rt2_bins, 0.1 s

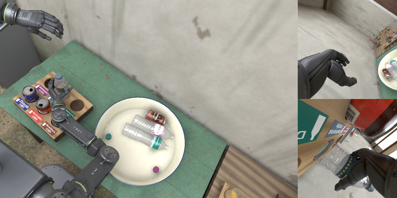R 489 216 139, 98 21 -7, -21 98 -1, 77, tips 12 -6 104, 17 84 105, 3 84 105, -10 85 103, -23 84 88. L 473 151 540, 43 -45 -78, -26 77 -59, 45, tips 13 -10 105, 18 -68 105, 3 -68 105, -11 -69 102, -23 -70 92. Base. Camera 141 -340 1119, 50 14 -86, 54 -82 18

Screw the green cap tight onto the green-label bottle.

0 121 127 133 128 128 128 12 128 128 128 128 128 128 128 128 128 128 128 128 128 128 128 128 128 128 128 128 128 112 128 128 128 128 128 128 128 128 128 128 128 128 128 128 128 128 128 128
